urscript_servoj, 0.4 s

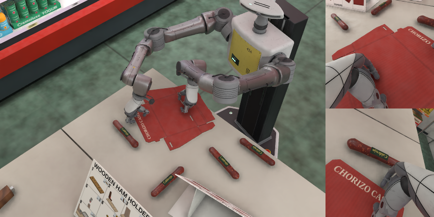R joints 80 31 -62 62 -112 85 -127, 716 -42 12, -33 4 -94, 93 -13 -34, 28, tips 15 20 122, 17 80 123, 7 47 80, -11 43 72. L joints 104 31 -95 112 -100 82 6, 490 -18 11, 25 -42 -87, -29 -89 35, 24, tips 15 -20 122, 18 -74 120, 7 -47 80, -11 -44 72. Torso joints 604. Base. Camera 1235 1050 1512, -33 -55 -76, -86 51 0
servoj([1.4044, 0.5424, -1.0898, 1.0791, -1.9573, 1.4761, -2.2209]) # right
rq_move(187) # right
set_thumb([0.015, 0.020, 0.122]) # right
set_index([0.017, 0.080, 0.123]) # right
set_middle([0.007, 0.047, 0.080]) # right
set_ring([-0.011, 0.043, 0.072]) # right
servoj([1.8162, 0.5396, -1.6597, 1.9557, -1.7508, 1.4336, 0.1031]) # left
rq_move(195) # left
set_thumb([0.015, -0.020, 0.122]) # left
set_index([0.018, -0.074, 0.120]) # left
set_middle([0.007, -0.047, 0.080]) # left
set_ring([-0.011, -0.044, 0.072]) # left
set_torso([0.604])
set_base([0.000, 0.000, 0.0000])

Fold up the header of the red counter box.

servoj([1.3999, 0.5575, -1.0934, 1.1367, -1.9523, 1.4936, -2.1820]) # right
rq_move(184) # right
set_thumb([0.014, 0.020, 0.122]) # right
set_index([0.016, 0.082, 0.125]) # right
set_ring([-0.011, 0.044, 0.071]) # right
servoj([1.7964, 0.5387, -1.6615, 1.9531, -1.7644, 1.4080, 0.1063]) # left
rq_move(172) # left
set_thumb([0.014, -0.021, 0.123]) # left
set_index([0.013, -0.094, 0.127]) # left
set_ring([-0.011, -0.044, 0.071]) # left
set_torso([0.602])
set_base([0.000, 0.000, -0.0001])
